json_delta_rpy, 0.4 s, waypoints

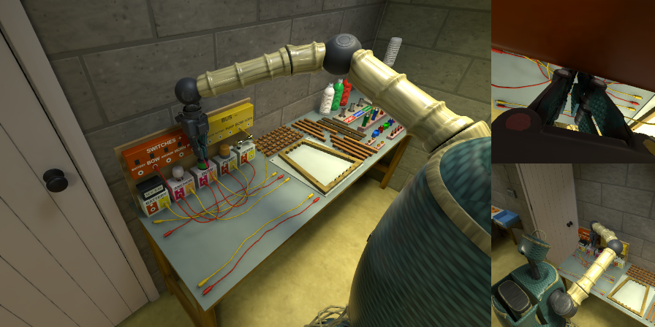R 798 149 213, -9 -2 -100, 10 -99 1, 7. Camera 99 458 762, 63 -46 -63, -59 -81 1

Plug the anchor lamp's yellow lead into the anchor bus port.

{"arm": {"position": {"x": -0.7, "y": -0.3, "z": 2.5}, "rotation": {"roll": 0.0, "pitch": -0.1, "yaw": 0.0}, "grip": 0.18}}
